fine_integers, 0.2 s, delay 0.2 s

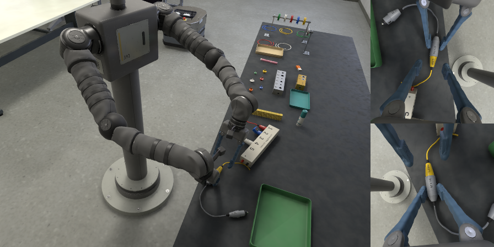R 671 -134 19, -3 48 -88, 100 5 -1, 27. L 669 -55 70, 2 -36 -93, -100 -5 0, 57. Camera 954 -698 872, -45 59 -67, 77 64 5
67073,-13356,1902,-18900,-19745,-4813,2666,66916,-5519,6975,20757,-19764,3824,5729

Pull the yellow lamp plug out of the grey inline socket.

67087,-13364,1917,-18899,-19742,-4822,105,66791,-7112,2772,20775,-19781,3810,3858
